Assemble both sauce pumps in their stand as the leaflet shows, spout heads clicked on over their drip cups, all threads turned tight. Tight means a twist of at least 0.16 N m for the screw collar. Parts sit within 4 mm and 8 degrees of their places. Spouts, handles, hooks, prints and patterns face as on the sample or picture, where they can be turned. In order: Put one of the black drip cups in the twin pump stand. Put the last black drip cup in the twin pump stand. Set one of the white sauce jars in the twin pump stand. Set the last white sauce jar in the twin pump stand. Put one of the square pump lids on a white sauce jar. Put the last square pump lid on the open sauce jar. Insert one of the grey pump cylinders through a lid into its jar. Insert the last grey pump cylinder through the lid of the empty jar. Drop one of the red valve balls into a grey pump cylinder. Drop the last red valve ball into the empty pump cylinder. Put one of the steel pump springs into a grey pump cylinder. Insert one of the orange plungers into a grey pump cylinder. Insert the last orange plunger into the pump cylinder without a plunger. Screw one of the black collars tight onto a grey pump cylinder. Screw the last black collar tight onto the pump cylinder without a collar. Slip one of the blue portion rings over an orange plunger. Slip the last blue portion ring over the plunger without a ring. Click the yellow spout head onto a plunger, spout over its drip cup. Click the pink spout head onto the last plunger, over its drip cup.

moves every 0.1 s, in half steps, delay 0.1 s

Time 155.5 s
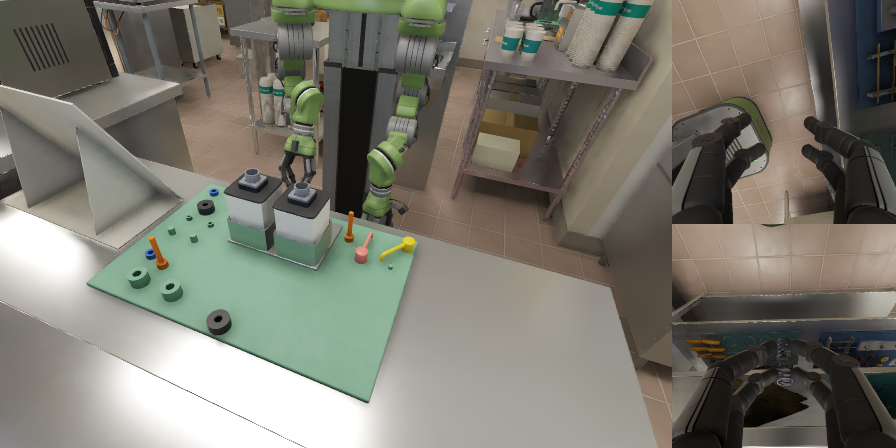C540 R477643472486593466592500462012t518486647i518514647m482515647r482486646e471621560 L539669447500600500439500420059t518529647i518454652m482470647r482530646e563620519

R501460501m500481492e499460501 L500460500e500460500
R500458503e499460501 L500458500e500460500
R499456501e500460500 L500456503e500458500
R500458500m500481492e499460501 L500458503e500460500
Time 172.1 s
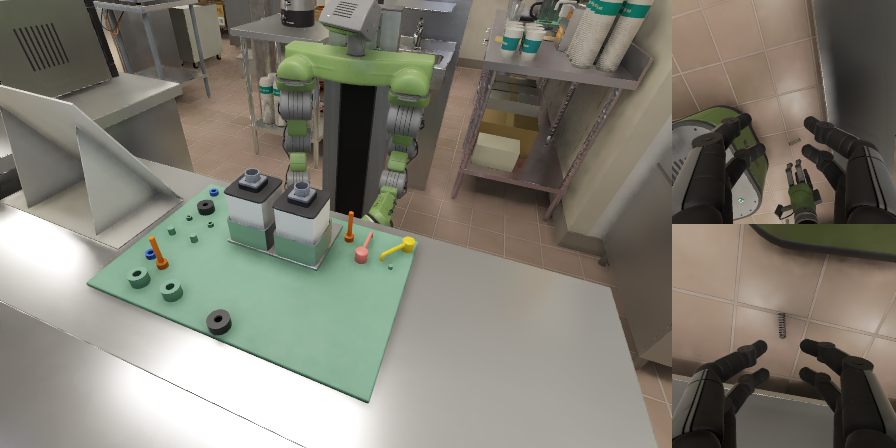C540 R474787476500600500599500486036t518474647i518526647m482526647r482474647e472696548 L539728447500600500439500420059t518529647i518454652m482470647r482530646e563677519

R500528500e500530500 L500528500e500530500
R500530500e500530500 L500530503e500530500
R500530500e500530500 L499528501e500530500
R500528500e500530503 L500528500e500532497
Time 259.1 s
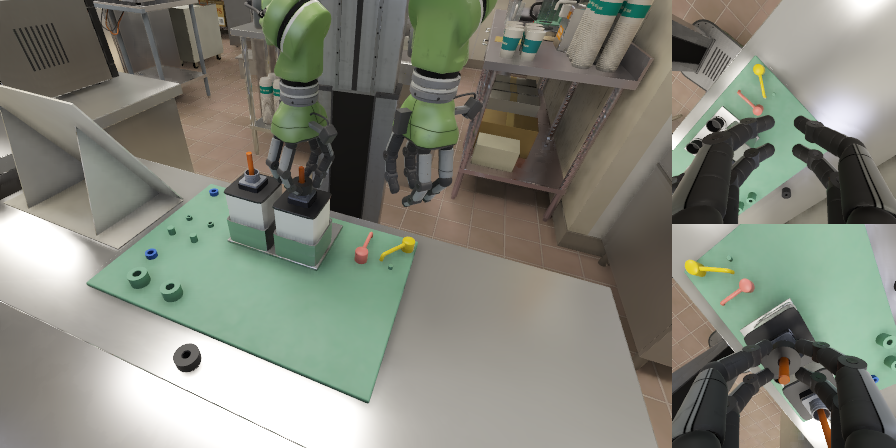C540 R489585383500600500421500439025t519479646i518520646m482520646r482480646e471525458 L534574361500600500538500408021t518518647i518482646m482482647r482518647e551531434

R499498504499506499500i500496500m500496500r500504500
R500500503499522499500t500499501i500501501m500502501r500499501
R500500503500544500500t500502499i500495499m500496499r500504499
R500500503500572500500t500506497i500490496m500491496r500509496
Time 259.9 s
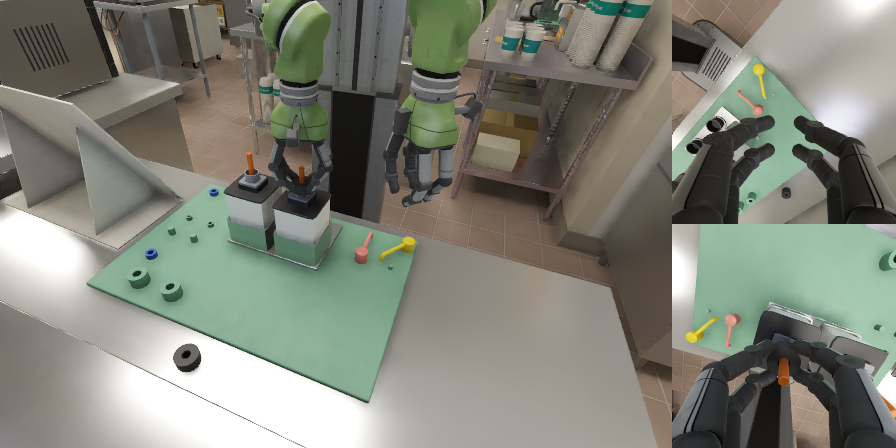C540 R489585383500600500403500523018t519483646i518517646m482517646r482483646e471530458 L534574361500600500538500408021t518518647i518482646m482482647r482518647e551531434

R500500503500608500500
R500500503500606500500
R500500503500606500500
R497500503500606500500
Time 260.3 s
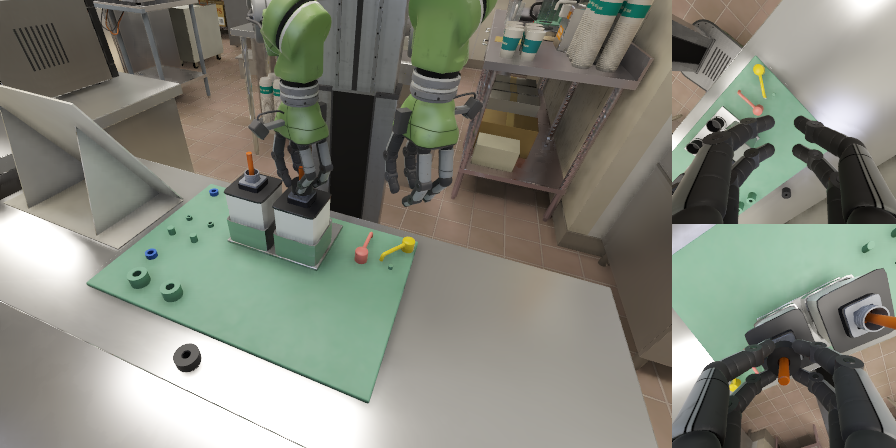C540 R489585383500600500448500585018t519483646i518517646m482517646r482484646e471533458 L534574362500600500538500408021t518518647i518482646m482482647r482518647e551531434

R497500503500606500500
R500500503500606500500
R500500503500606500500
R500500503500606500500
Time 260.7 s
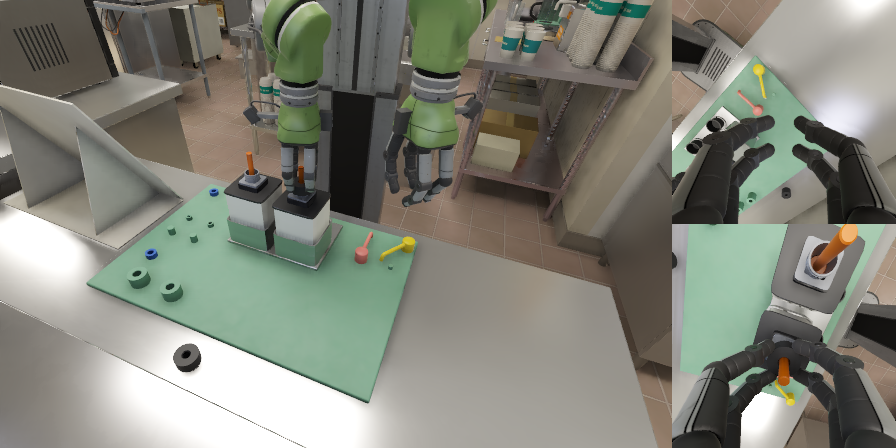C540 R489585383500600500523500597018t519483646i518517646m482517646r482484646e472537457 L534574362500600500538500408021t518518647i518482646m482482647r482518647e551531434

R499500501500606500500
R499500501500606500500
R499500504500606500500
R499500504500606500500m500491497
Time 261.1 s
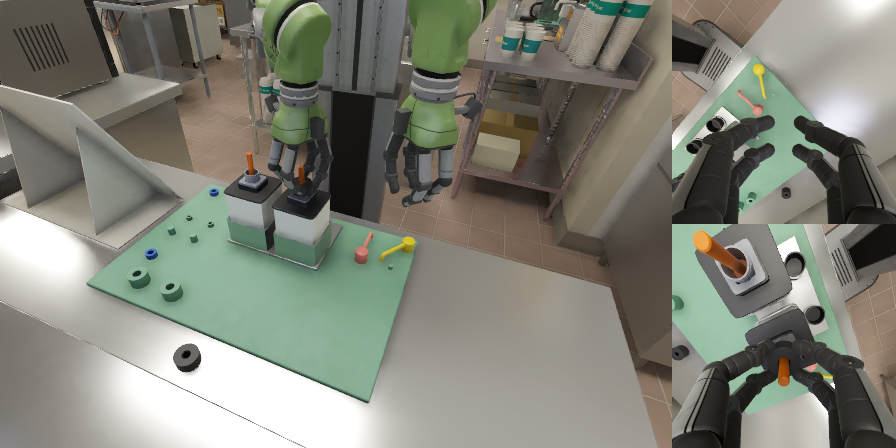C540 R489586383500600500585500553018t519483646i518517646m482517646r482484646e472540457 L534574361500600500538500408021t518518647i518482646m482482647r482518647e551531434

R500500503500608500500e501510496
R499500501500608500500
R500500503499606499500
R500500503499606499500
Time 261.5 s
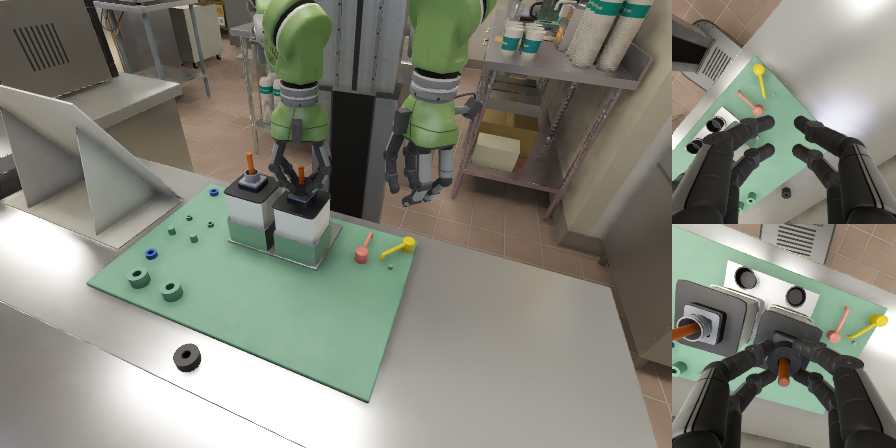C540 R489586383500600499597500478018t519483646i518517646m482517646r482484646e472543456 L534574361500600500538500408021t518518647i518482646m482482647r482518647e551531434

R499500504500606500500
R499500501500606500500
R499500501500606500500
R499500501500606500500
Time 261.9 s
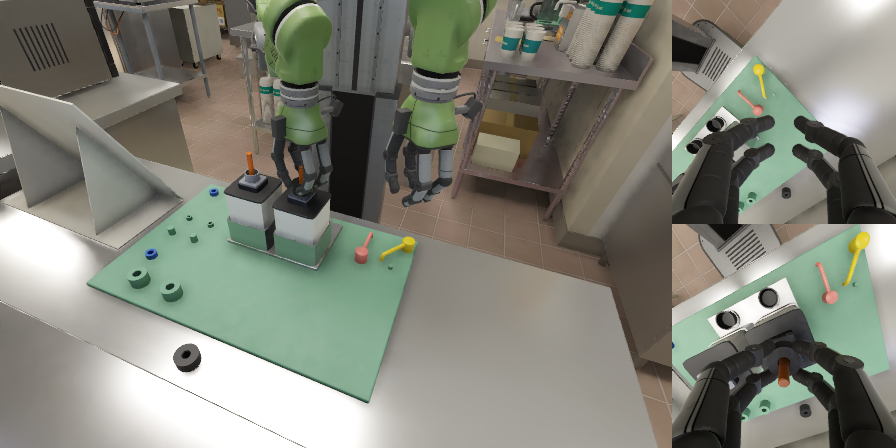C540 R489586383500600500553500415018t519483646i518517646m482517646r482484646e472546455 L534574362500600500538500408021t518518647i518482646m482482647r482518647e551531434

R500500503500606500500
R500500503499608499500
R499500501499606499500
R497500503500606500500
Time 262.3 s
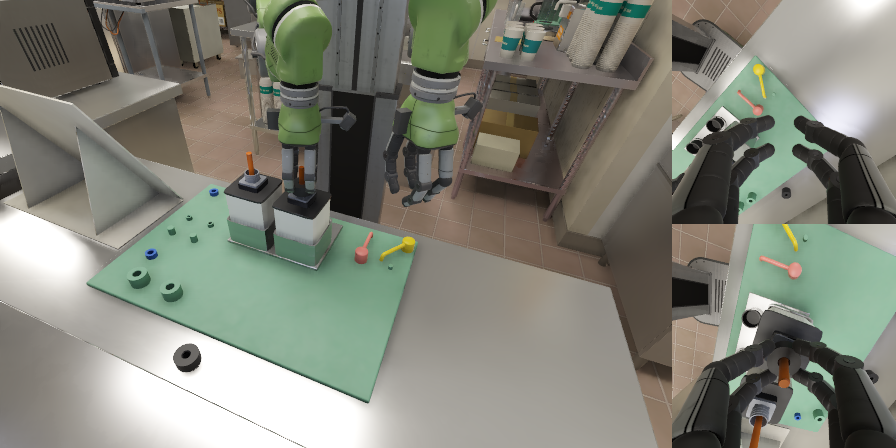C540 R489586383500600499478499402018t519483646i518517646m482517646r482484646e472549454 L534574362500600500538500408021t518518647i518482646m482482647r482518647e551531434

R500500503500602500500
R500500503500586500500
R499500501500564500500
R497500503500536500500
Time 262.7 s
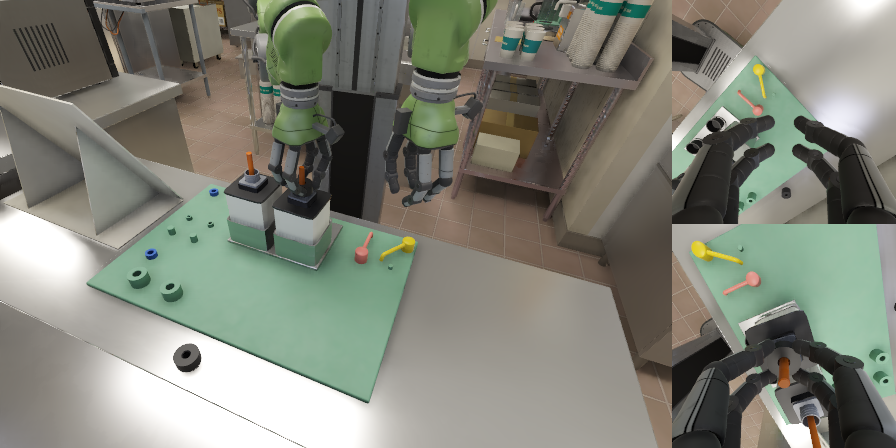C540 R489586383500600500425500434018t519483646i518517646m482517646r482484646e473551454 L534574361500600500538500408021t518518647i518482646m482482647r482518647e551531434

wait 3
Rt500503499i500496499m500496499r500504499
Rt500499500i500499500m500499500r500501500
R500500503500498500500i500501500m500501500r500499500
Rt500499500i500502500m500502500r500499500
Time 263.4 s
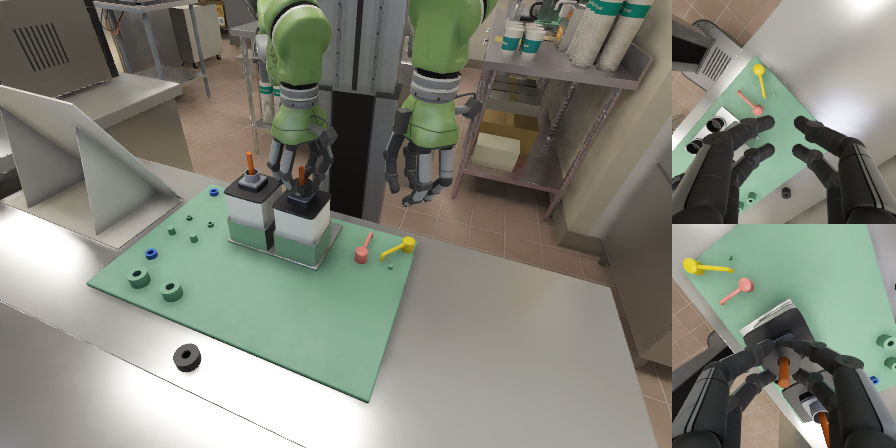C540 R489586383500600500421500438019t519482646i518517646m482517646r482483646e473551454 L534574362500600500538500408021t518518647i518482646m482482647r482518647e551531434

R500500503499496499500t500498500i500502500m500502500r500498500
R499498504499492499500t500497500i500503500m500503500r500497500
R497498503500476500500t500494500i500507500m500506500r500493500
R499498501500456500500t499495500i500507500
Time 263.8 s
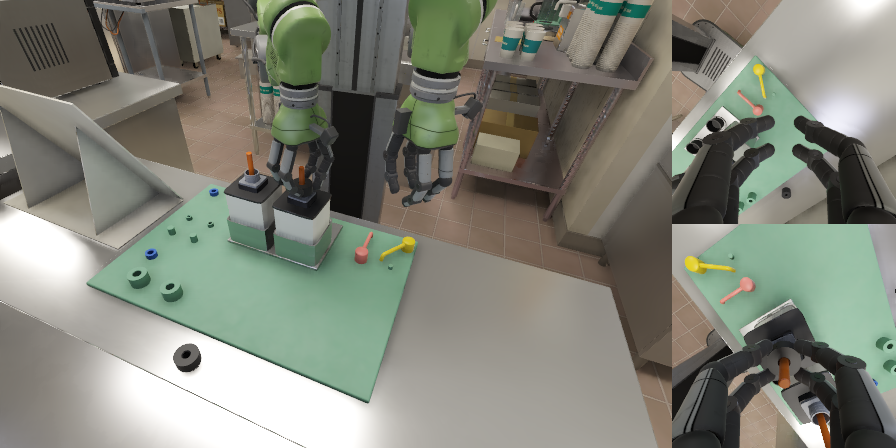C540 R489586383500600499425500434025t519479646i518520646m482520646r482480646e472551454 L534574361500600500538500408021t518518647i518482646m482482647r482518647e551531434

R500498503500428500500
R500498503500404500500i500502500
R500498503500392500500
R499498501500388500500i500499500
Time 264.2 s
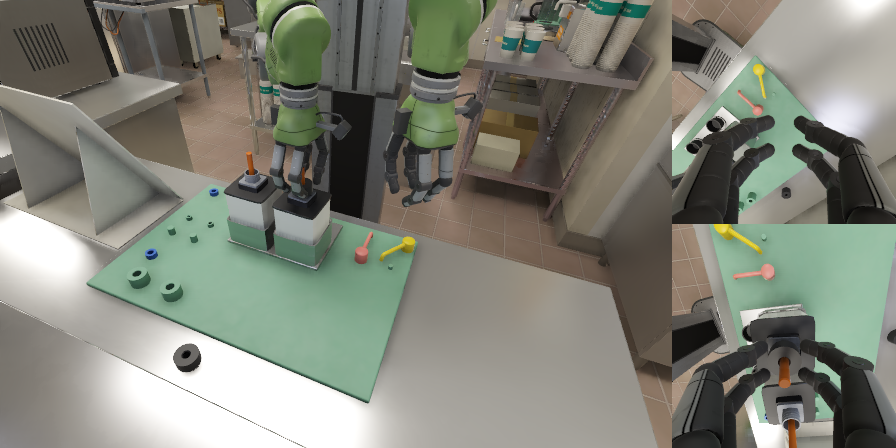C540 R489586383500600500463500407035t518475646i518526646m482525646r482475646e472550454 L534574361500600500538500408021t518518647i518482646m482482647r482518647e551531434

R499498501500388500500
R499498501499390501500
R500498503500390500500
R500498503500390500500
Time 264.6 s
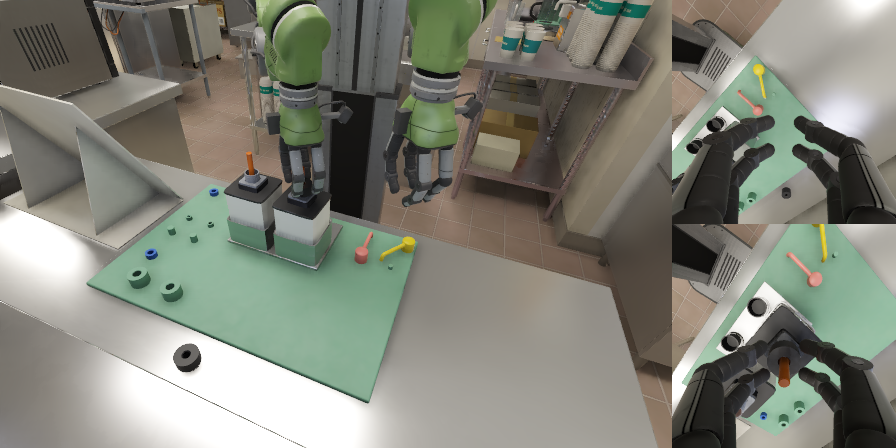C540 R489586383500600499552500414034t518475646i518525646m482525646r482475646e472547455 L534574361500600500538500408021t518518647i518482646m482482647r482518647e551531434

R500498503500390500500
R499498504500390500500
R499498504500388500500
R500498503500388500500
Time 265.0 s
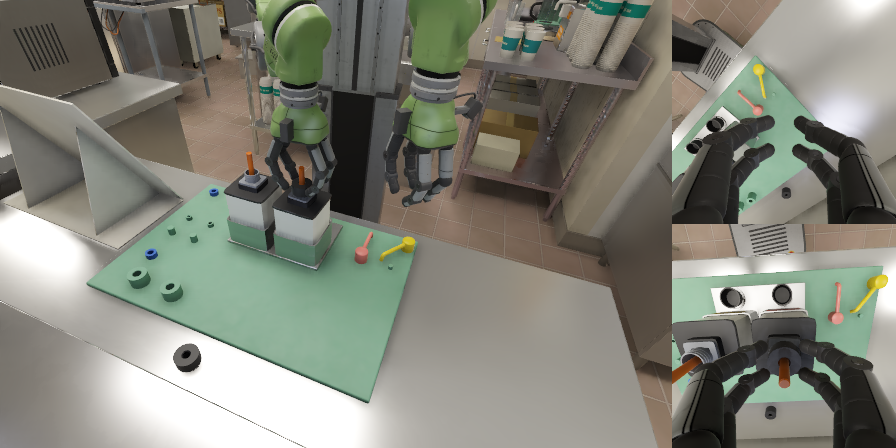C540 R489586383500600500598500479034t518475646i518525646m482525646r482475646e472544456 L534574361500600500538500408021t518518647i518482646m482482647r482518647e551531434

R499498501499390501500
R499500501499394501500
R500500503500412500500
R500498503500434500500
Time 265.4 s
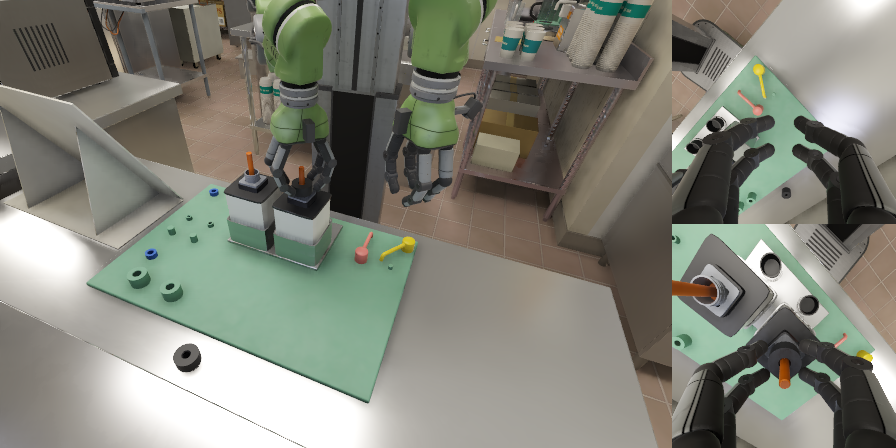C540 R489586383500600500584500554034t518475646i518525646m482525646r482475646e472541457 L534574362500600500538500408021t518518647i518482646m482482647r482518647e551531434

R500498503500464500500
R500498503500486500500
hold
hold
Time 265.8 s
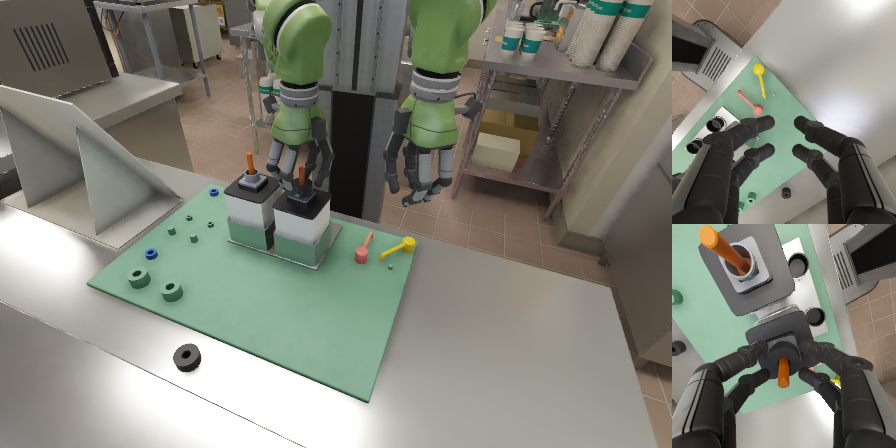C540 R489586383500600500569500573034t518475646i518525646m482525646r482475646e472541457 L534574362500600500538500408021t518518647i518482646m482482647r482518647e551531434

Rt500502500i500498500m500498500r500502500
R499498501500502500500t500508500i500492500m500493500r500507500
R499498501500504500500t500503500i500498500m500499500r500502500
Rt500504499i500494499m500494499r500506499
R500500503499502499500t500501500i500499500m500499500r500501500
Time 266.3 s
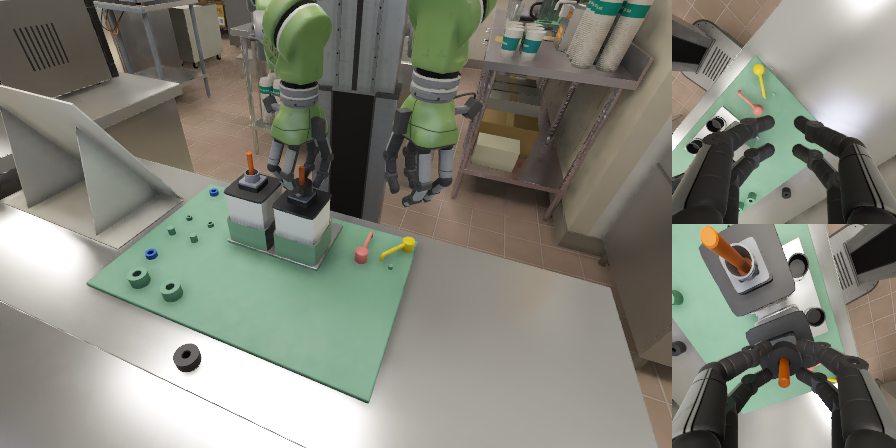C540 R489586383500600500570500572024t518480646i518521646m482521646r482479646e472540457 L534574362500600500538500408021t518518647i518482646m482482647r482518647e551531434

R500500503499506499500t500504501i500496501m500496501r500504501
R500500503500520500500t500503501i500497501m500497501
R499500501500538500500t500499500i500496500m500499500r500500501
R499502501500564500500t500503498i500496498m500496498r500503498
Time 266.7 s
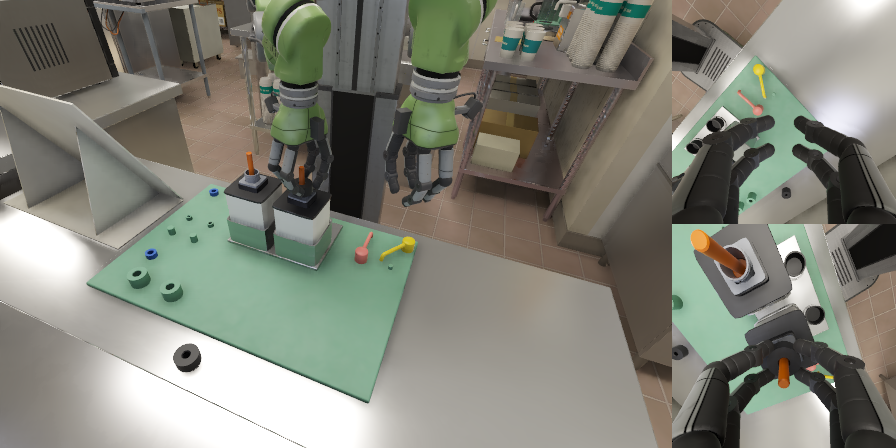C540 R489586383500600500577500564020t518482647i518518647m482519647r482481647e472541457 L534574362500600500538500408021t518518647i518482646m482482647r482518647e551531434

R497502503500586500500t500507497i500492496m500491496r500508496
R500500503500596500500i500491496m500490496r500509496
R499500501500598500500m500491497
R499498501500596500500r500508498
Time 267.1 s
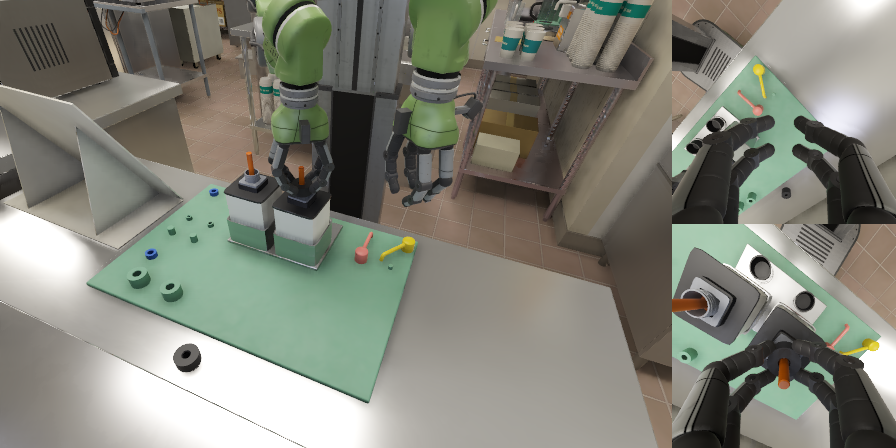C540 R489586383500600500600500507017t518483646i518517646m482518646r482483645e472544456 L534574361500600500538500408021t518518647i518482646m482482647r482518647e551531434

R499498501500594500500
R499500504500578500500
R499500504500558500500
R497500503500532500500
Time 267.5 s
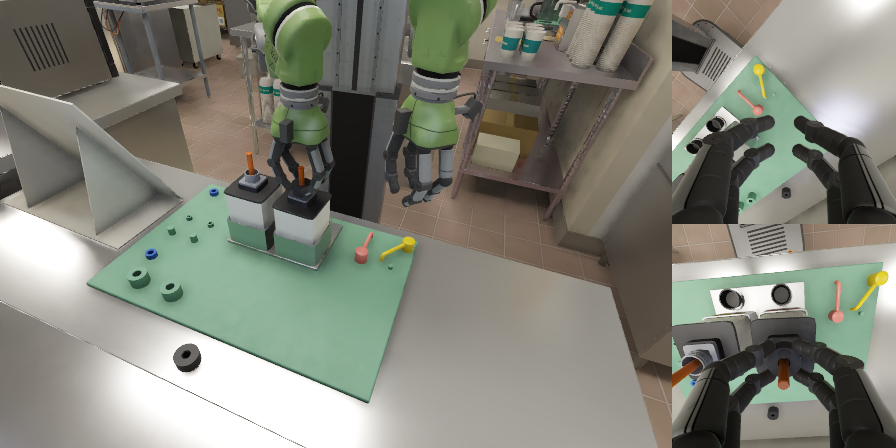C540 R489586383500600500585500448017t518484646i518517646m482517646r482483646e472546455 L534574361500600500538500408021t518518647i518482646m482482647r482518647e551531434

R499498501
hold
Re499480507
hold
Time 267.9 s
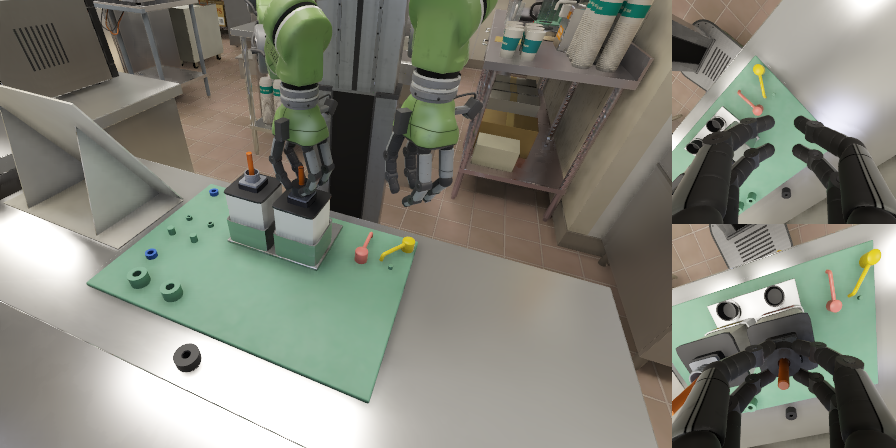C540 R489586383500600500580500440017t518484646i518517646m482517646r482483646e472546455 L534574361500600500538500408021t518518647i518482646m482482647r482518647e551531434

Re497486506
hold
hold
R499500501499540499500
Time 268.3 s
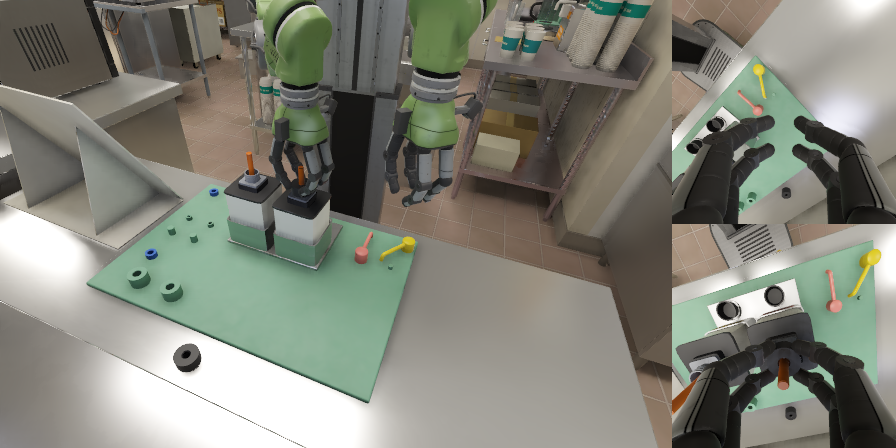C540 R489586383500600500580500440017t518484646i518517646m482517646r482483646e472545456 L534574362500600500538500408021t518518647i518482646m482482647r482518647e551531434

R499500501499572499500t500507497i500489496m500490496r500510496
R499500504500556500500i500488496m500489496r500511496
hold
hold
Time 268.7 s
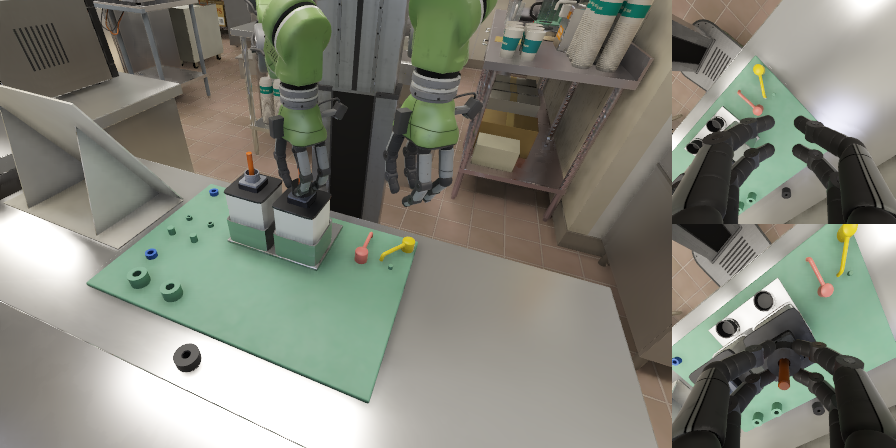C540 R489586383500600500554500416016t519484645i518516646m482517645r482483645e472546456 L534574361500600500538500408021t518518647i518482646m482482647r482518647e551531434

R499498501
R499498501500506500500t500504499i500492498m500493498r500507498
R499498501500538500500
R499500504500568500500
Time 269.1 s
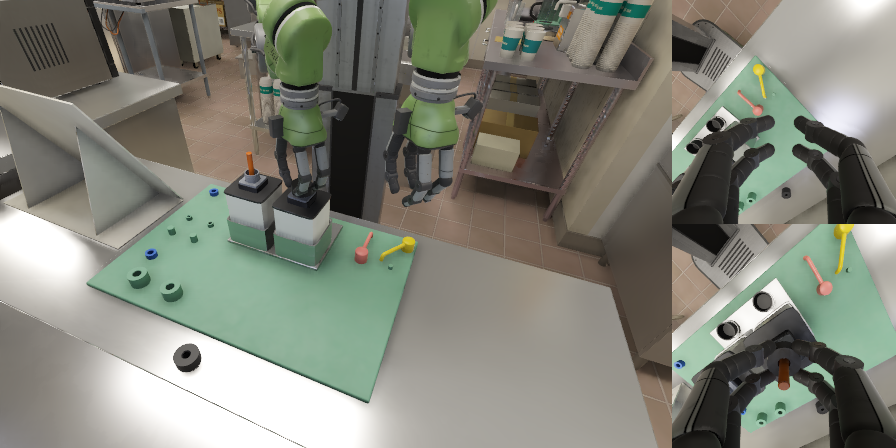C540 R489586383500600500550500413017t519484646i518517646m482517646r482483646e472546455 L534574362500600500538500408021t518518647i518482646m482482647r482518647e551531434

R499500501499552499500t500505498i500491497m500492498
R499498501500520500500t500506498i500490496m500491497r500509497
R497498503500504500500m500490497r500510497
Ri500490496
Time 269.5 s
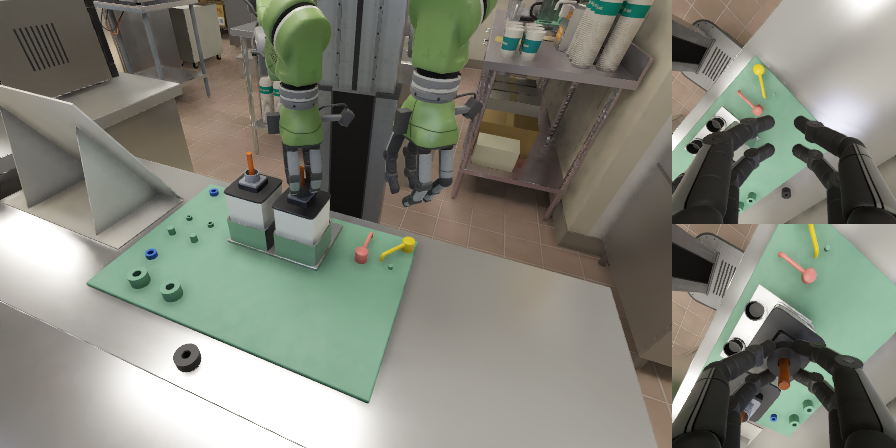C540 R489586383500600500522500403017t519484646i518516646m482517646r482483646e472547455 L534574361500600500538500408021t518518647i518482646m482482647r482518647e551531434

Rt499507498
R500500503t499505499i500493498m500494498r500507498
hold
R500500503500520500500t500505498
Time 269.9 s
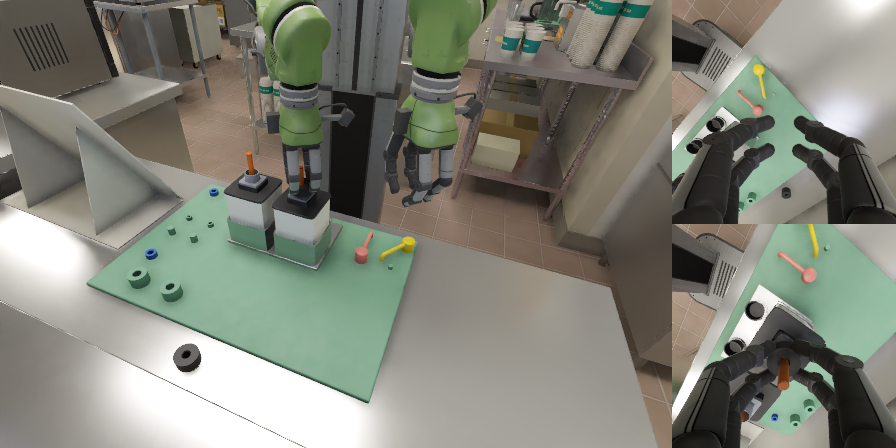C540 R489586383500600500522500402017t518484646i518516646m482517646r482483646e472547455 L534574362500600500538500408021t518518647i518482646m482482647r482518647e551531434

R497500503500556500500m500493498
R497500503500564500500
R499498501500536500500
Rt500506497i500490496m500490496r500508497
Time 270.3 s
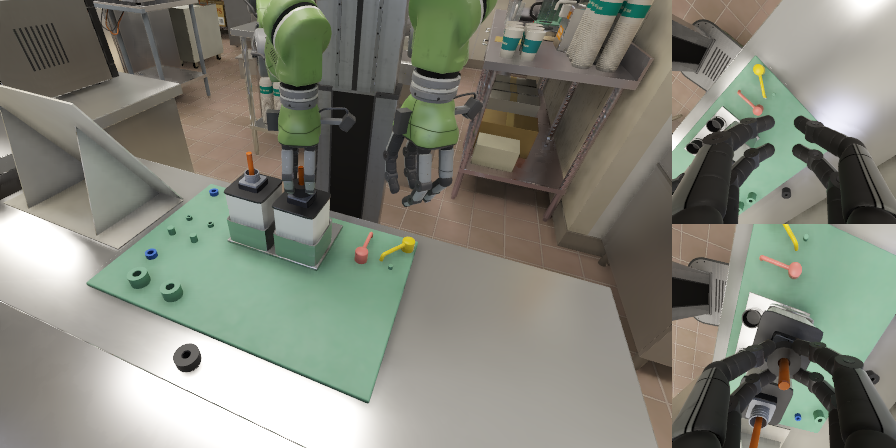C540 R489586383500600500492500400017t519484646i518517646m482518646r482483646e472548455 L534574361500600500538500408021t518518647i518482646m482482647r482518647e551531434

Rt500507497i500489496m500489496r500510496
R499500504t500508497i500488496m500488496
R499500504499522499500
R499500504500558500500
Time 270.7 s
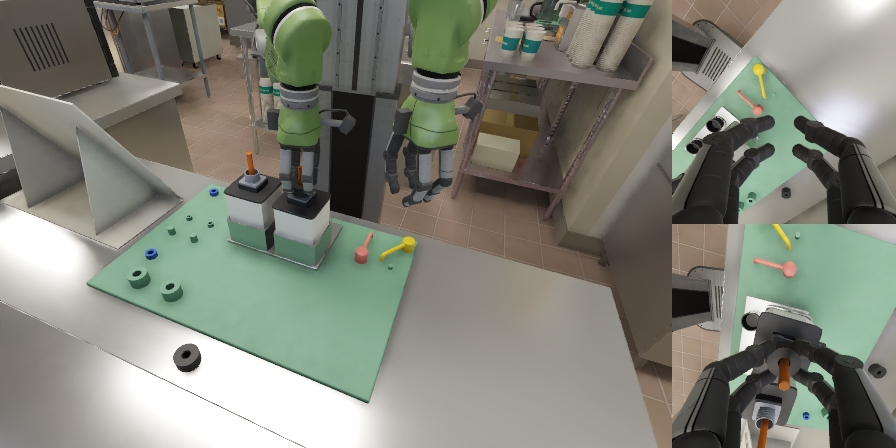C540 R489586383500600500483500402016t519484646i518516646m482517646r482484645e472549455 L534574361500600500538500408021t518518647i518482646m482482647r482518647e551531434

R497500503500564500500
R499500501500536500500
hold
R499498504500502500500t499508497i501491496r501509497
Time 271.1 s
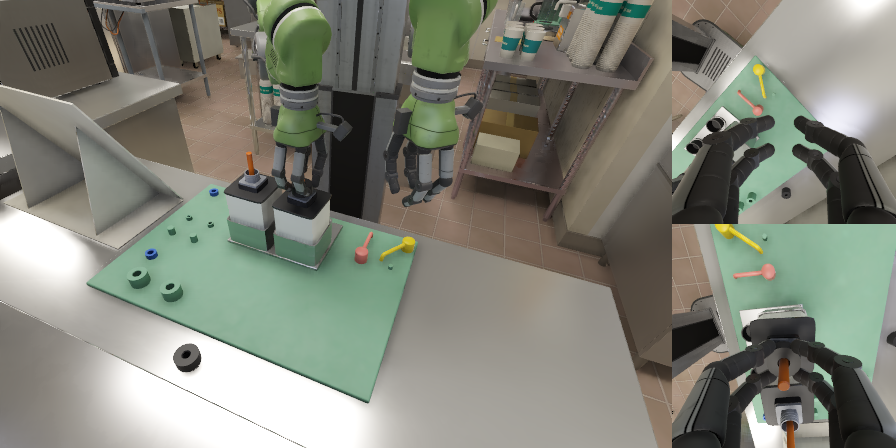C540 R489586383500600500455500410015t519484646i518515646m482517646r482484645e472550454 L534574361500600500538500408021t518518647i518482646m482482647r482518647e551531434

hold
hold
R497500503500520500500t499511495i501486494m501483493r501514495
R497500503500534500500t499512495i501484494m501482492r501515494
R497498503500526500500t500512495i500484493r500516493
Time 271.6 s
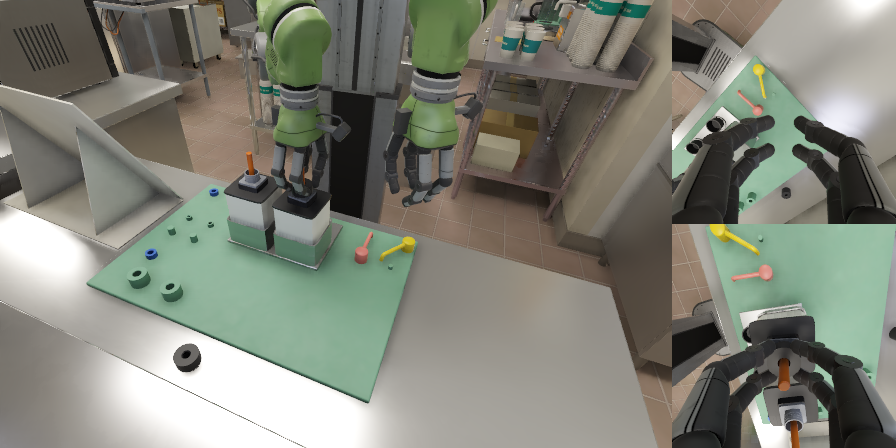C540 R489587383500600500446500416014t518484645i518515645m482517646r482485645e472550454 L534574361500600500538500408021t518518647i518482646m482482647r482518647e551531434

Rm500483493
R497498503500506500500
hold
R497498503500502500500t500508497i500488495m500487495r500512495
R497498503500490500500t500503499i500496499m500495499r500504499
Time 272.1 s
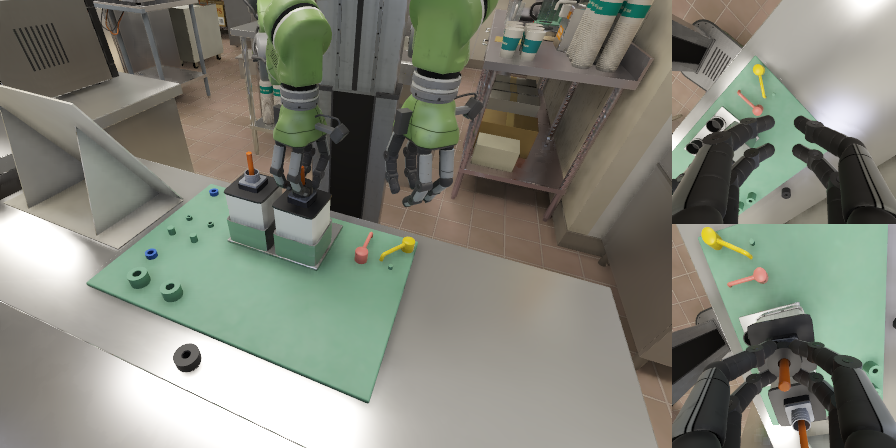C540 R489586383500600500443500418013t519485645i518514645m482517646r482484645e472550454 L534574361500600500538500408021t518518647i518482646m482482647r482518647e551531434

R497498503500480500500t500499500i500501500m500501500r500499500
R497498503500484500500t500499500i500501500m500501500r500499500
R497498503500494500500t500498500i500502500m500502500r500498500
R497498503499498501500t499498500i500502500m500502500r500498500
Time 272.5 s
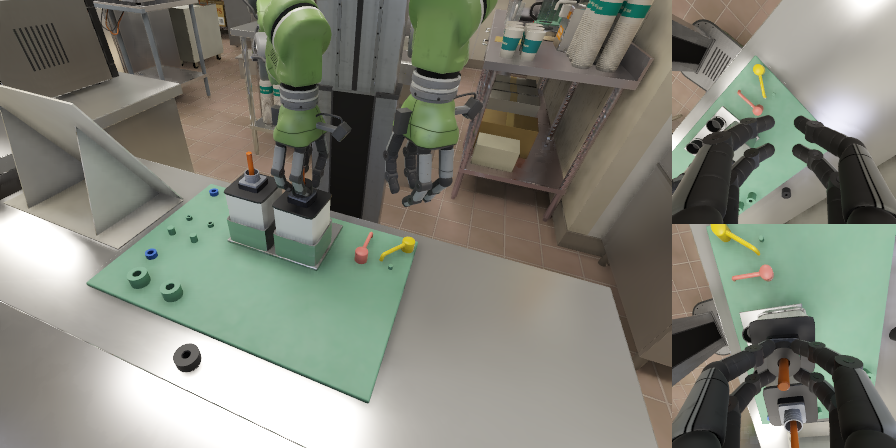C540 R489586383500600500453500412017t519483646i518516645m482519646r482482646e472550454 L534574361500600500538500408021t518518647i518482646m482482647r482518647e551531435

R497496503t499494500i500508500m500506500r500494500
Rt499491501i500511501m500507500r500491501
R500494503t500491501i500512501m500505500r500490501
Rt500496501i500506501r500495501
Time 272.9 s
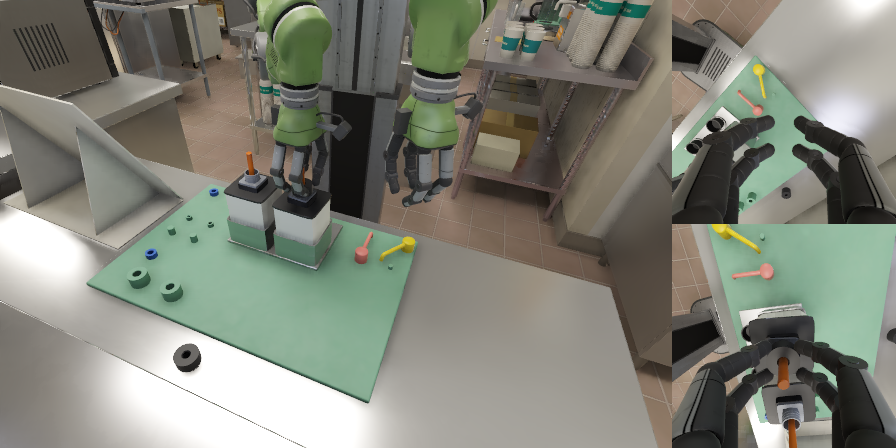C540 R489586383499600500453499411031t518476646i518523646m482524646r482476646e472550454 L534574361500600500538500408021t518518647i518482646m482482647r482518647e551531434

Ri500502500r500499500
Rt500501500i500499500r500501500
hold
R497496503
R497482503
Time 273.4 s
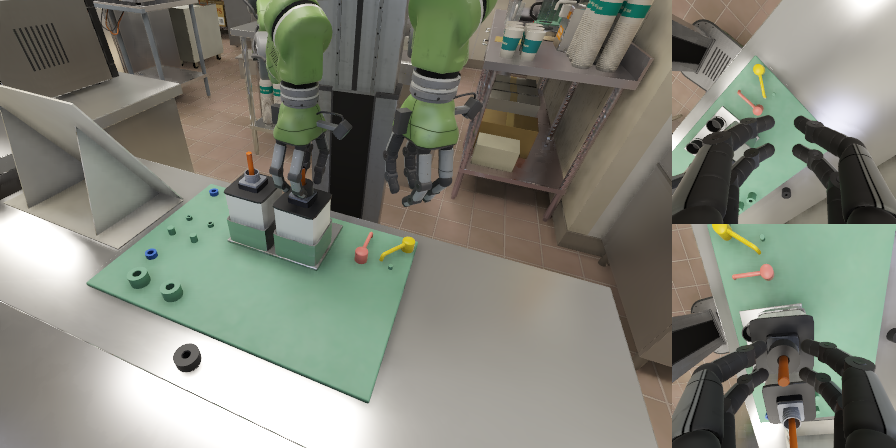C540 R489586383499600500453499412037t518474647i518526646m482525646r482473646e472550454 L534574361500600500538500408021t518518647i518482646m482482647r482518647e551531434

R497464503
R492440500
R477424498500498500500
R450430491501494499500
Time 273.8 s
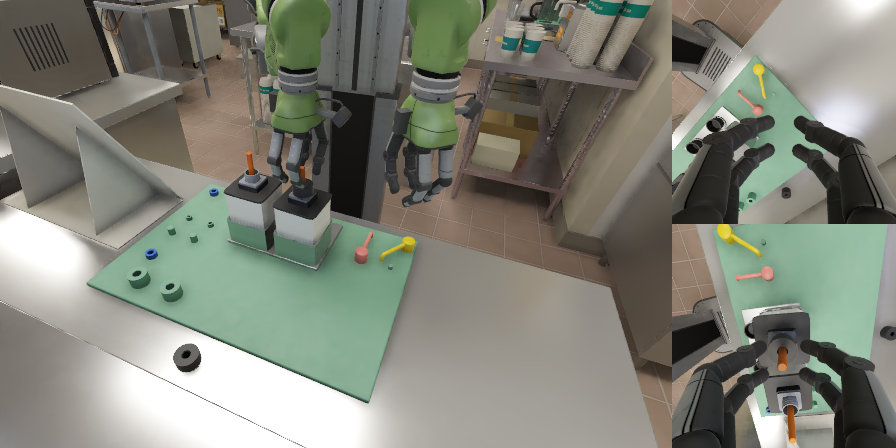C540 R488577383500600499454499411036t518474647i518526646m482525646r482474646e472540453 L534574361500600500538500408021t518518647i518482646m482482647r482518647e551531434

R426444484501492499500
R412454479500490500500
R408460478499488501500
R408462478499488501500
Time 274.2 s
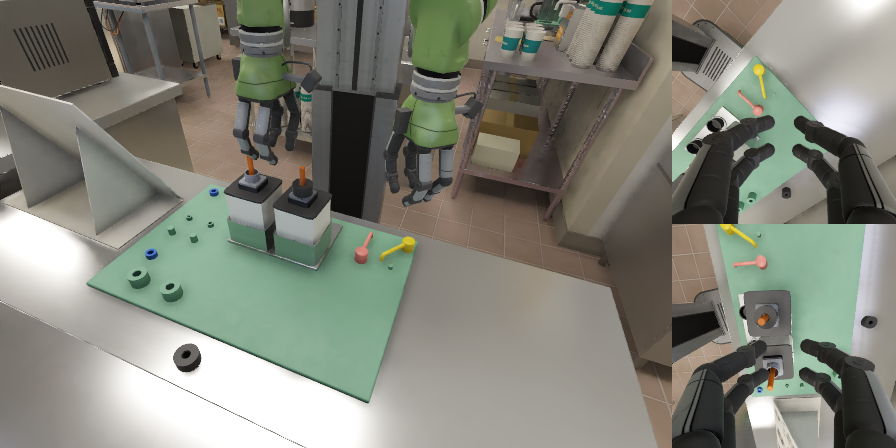C540 R472565379500600500459500409036t518474647i518526646m482525646r482474646e465530450 L534574362500600500538500408021t518518647i518482646m482482647r482518647e551531434

R409464479500490500500
R408462480500490500500
R409462482499490501500
R416464483499490501500
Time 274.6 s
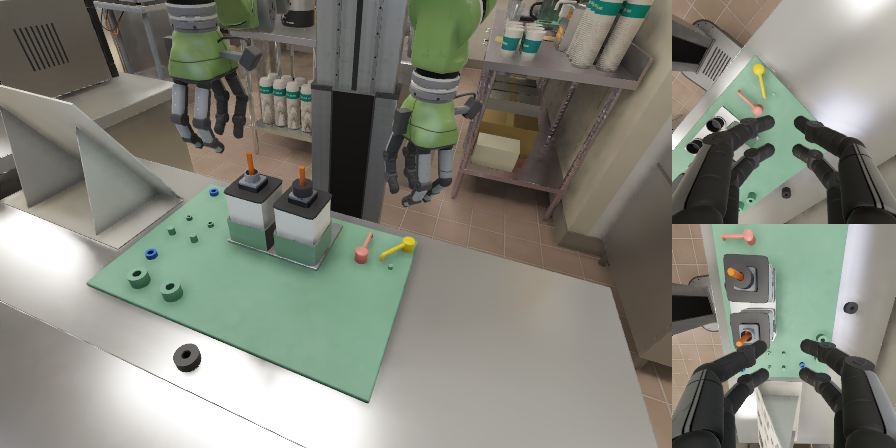C540 R452558374501600500467500406036t518474647i518526646m482525646r482474646e458522445 L534574361500600500538500408021t518518647i518482646m482482647r482518647e551531435

R426470484499490501500
R447478488
R467484494500496500500
R484492499
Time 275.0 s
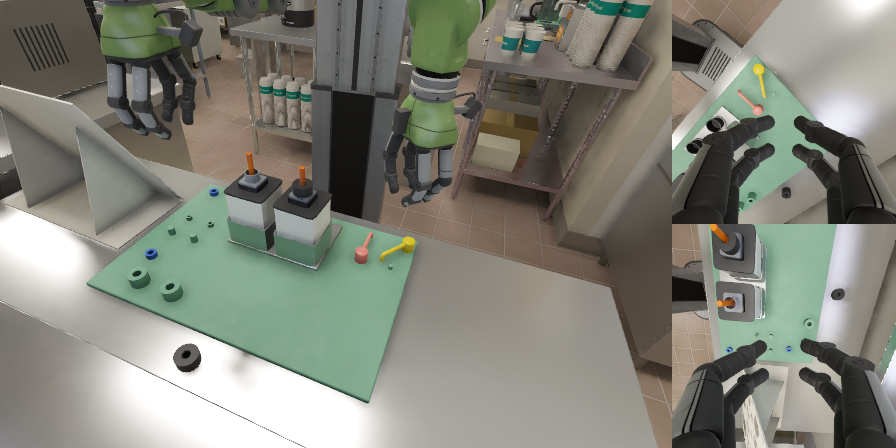C540 R439553371501600500472500404036t518474647i518526646m482526646r482474646e452517441 L534574361500600500538500408021t518518647i518482646m482482647r482518647e551531435

hold
hold
hold
hold
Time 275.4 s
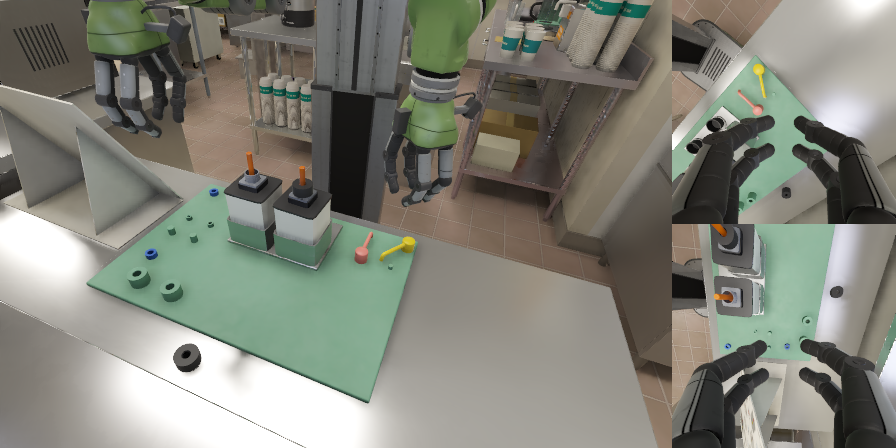C540 R437552370501600500473500404036t518474647i518526646m482526646r482474646e452517441 L534574362500600500538500408021t518518647i518482646m482482647r482518647e551531435

R500498503 B500500501
B499498510
B498494527
B497489545
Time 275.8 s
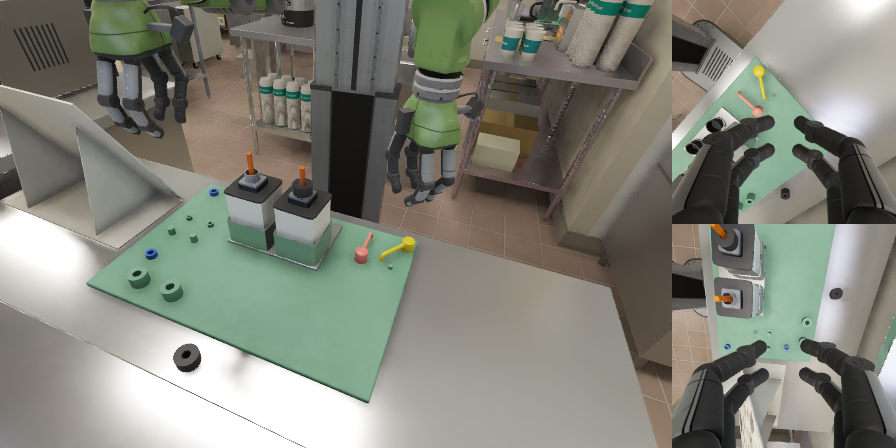C540 R441552368501600500476500403036t518474647i518526646m482526646r482474646e453516440 L538574363500600500541500409021t518518647i518482646m482482647r482518647e552531436

B496487557
B495486560
B496487556
B497490545
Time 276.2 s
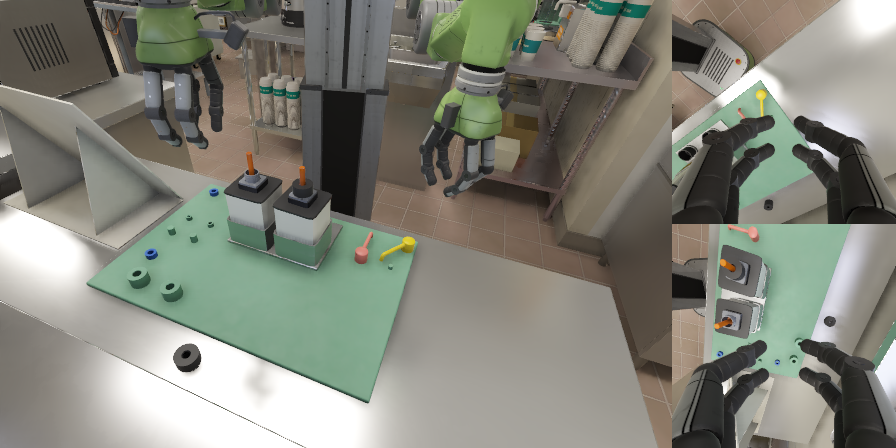C540 R459552361501600500493500400036t518474647i518526646m482526646r482474646e459516433 L555574372500600500556500417021t518518647i518482646m482482647r482518647e557531447

B498494528
hold
hold
hold
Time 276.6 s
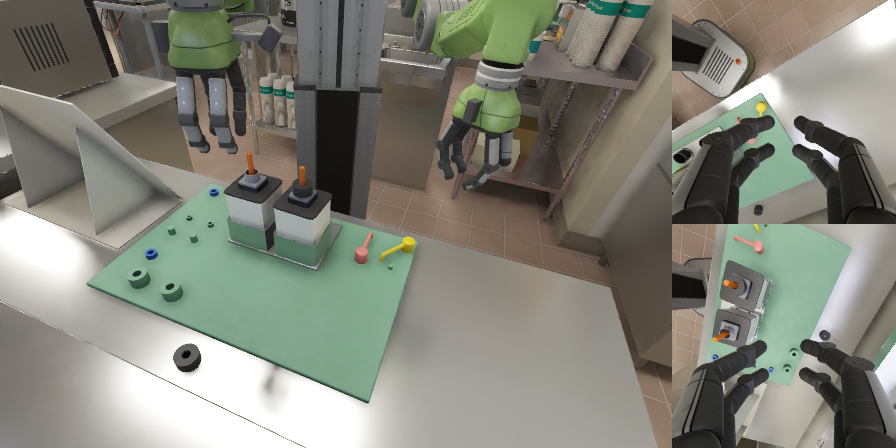C540 R464552359501600500498500400036t518474647i518526646m482526646r482474646e461516431 L560574374500600500560500420021t518518647i518482646m482482647r482518647e558531449

hold
hold
hold
R499506503e500508496 L499506503e500508496
